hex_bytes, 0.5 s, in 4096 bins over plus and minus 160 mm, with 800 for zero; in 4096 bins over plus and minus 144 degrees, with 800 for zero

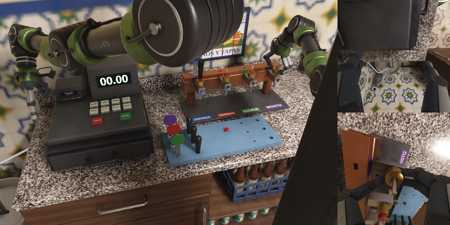R 462 609 1093, 1 100 -2, 54 -2 -84, 32, tips 0 -25 129, 12 24 131, -12 24 131. L -479 537 784, 0 100 0, 9 0 -100, 126, tips 0 75 145, 12 -74 147, -12 -74 147. Base. Camera 1687, -2 60 80, 100 4 0

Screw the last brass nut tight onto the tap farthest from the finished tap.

7F98018018028024B5BD48008008008008007FB8008008008067FE7FD800800800000800800800800800800800800800800800800
